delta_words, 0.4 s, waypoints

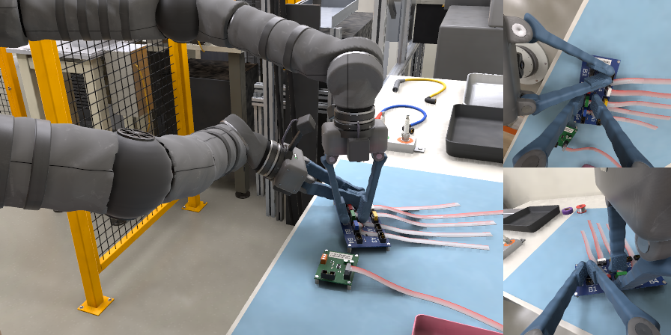R 176 476 826, 88 47 1, 1 0 -100, 0. L 159 474 767, 3 100 -5, 100 -3 1, 15. Camera 505, -1 44 90, 100 3 0

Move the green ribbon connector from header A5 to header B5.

R left 3 down 24 near 2 tipleft 2 L right 1 up 4 away 1 tipaway 0 open 6
